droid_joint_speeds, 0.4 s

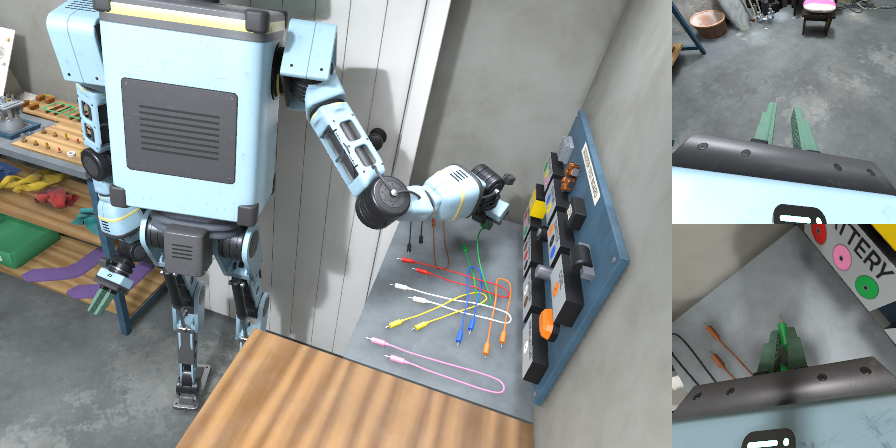R joints -38 32 67 91 63 -61 -16, 85 -774 880, 42 -33 -84, -60 -80 1, 10. L joints 19 15 -117 30 91 -58 1, -120 326 504, -80 26 -55, 42 89 -19, 22. Torso joints 508. Base. Camera -1047 -377 1598, 82 2 -58, 10 -99 11

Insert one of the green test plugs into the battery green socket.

[0.26, -0.10, -0.05, 0.31, -1.00, -0.31, 1.44, 1.00, -0.01, -0.01, 0.00, -0.01, 0.00, 0.00, -0.01, 0.80, 0.001, 0.000, 0.000, 0.000]
